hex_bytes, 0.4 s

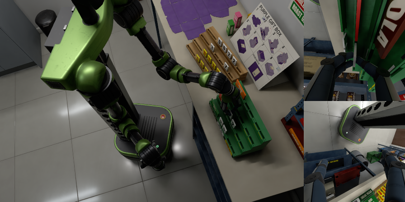R -162 1285 312, -8 87 49, -37 -48 79, 126, tips 0 -75 146, 12 74 147, -12 74 147. L 232 1195 501, 6 93 -36, 98 2 22, 1, tips 0 10 144, 12 -9 146, -12 -8 146. Base. Camera 2210, -13 89 44, 99 15 0

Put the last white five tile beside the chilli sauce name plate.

80080080080080080000080080080080080080080080080085F7F28A777D7EA80DFFF800800800800800800800800800800800800
